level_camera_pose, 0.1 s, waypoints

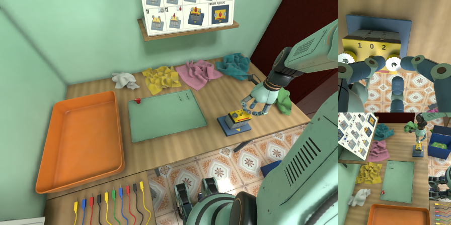R 379 504 363, 0 100 0, 99 0 -16, 26, tips 0 -23 147, 16 8 146, -16 15 146. Base. Camera 633, 0 83 56, 100 0 0
R595626341500600500599500484026t500500500i500500500m500500500 B500500500

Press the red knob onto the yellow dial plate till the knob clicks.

R595623341500600500599500484029i503503500m498499500
